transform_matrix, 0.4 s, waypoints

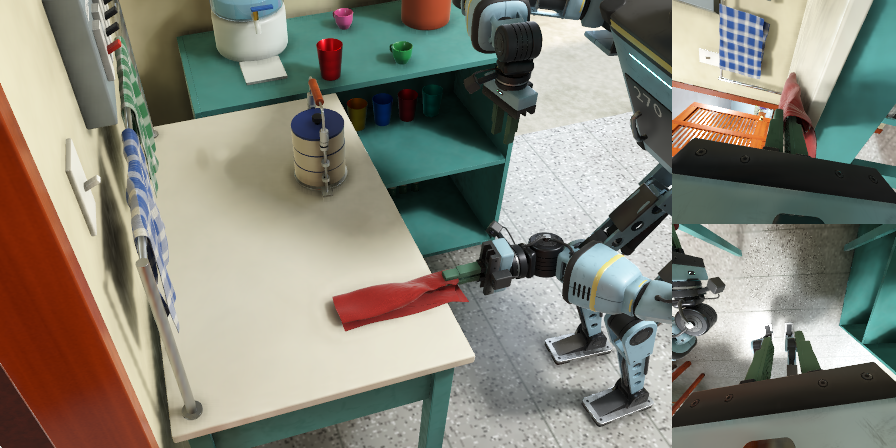R 434 -79 310, -1 0 -100, 18 -98 0, 30. L 635 137 157, 100 -1 0, 0 -2 -100, 5. Base. Camera 1065 923 1145, -18 -70 -69, -96 28 -3
right matrix: 0.983 0.181 -0.007 0.434 0.181 -0.983 0.002 -0.079 -0.006 -0.003 -1.000 0.310; gripper: 0.030
left matrix: -0.015 0.002 1.000 0.635 -1.000 -0.021 -0.014 0.137 0.021 -1.000 0.003 0.157; gripper: 0.005
base: 0.000 0.000 0.000

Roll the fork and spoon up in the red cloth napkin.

left matrix: -0.018 0.000 1.000 0.634 -0.964 -0.265 -0.017 0.143 0.265 -0.964 0.005 0.159
